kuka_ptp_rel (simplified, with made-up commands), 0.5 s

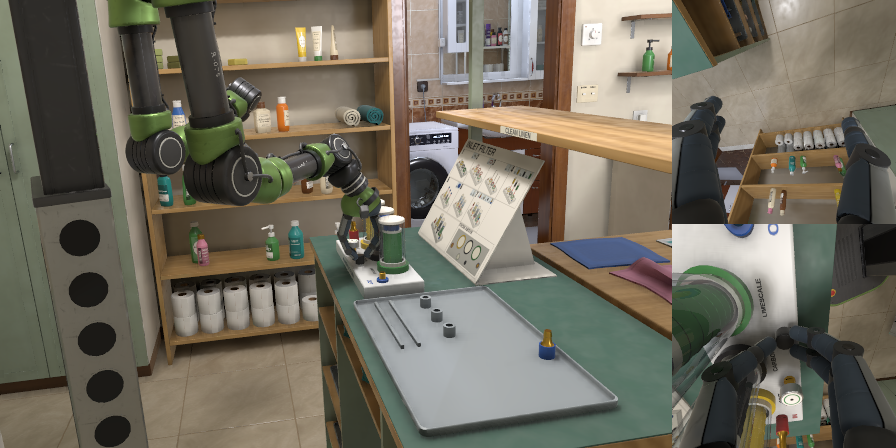R joints -32 0 93 -29 -69 -124, 464 -33 925, -4 3 -100, -95 32 5, 14, tips 0 -17 145, 12 14 146, -12 13 146. L joints 32 -6 119 -41 -113 -83, 344 462 1051, 17 10 -98, -78 62 -7, 126, tips 0 75 145, 12 -74 147, -12 -74 147. Torso joints 806. Base. Camera -161 -1172 1345, 43 86 -26, 89 -46 -5

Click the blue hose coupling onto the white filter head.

R: PTP_REL {A1 0.60, A2 0.55, A3 11.07, A4 1.82, A5 -10.59, A6 -5.61}
R: GRIP(31.1)
R: SET_thumb({thumb_x 0.0, thumb_y -7.4, thumb_z 0.9})
R: SET_index({index_x 0.0, index_y 8.0, index_z 0.7})
R: SET_middle({middle_x 0.0, middle_y 9.6, middle_z 1.0})
L: PTP_REL {A1 -0.05, A2 0.07, A3 -0.08, A4 -0.02, A5 -0.04, A6 0.02}
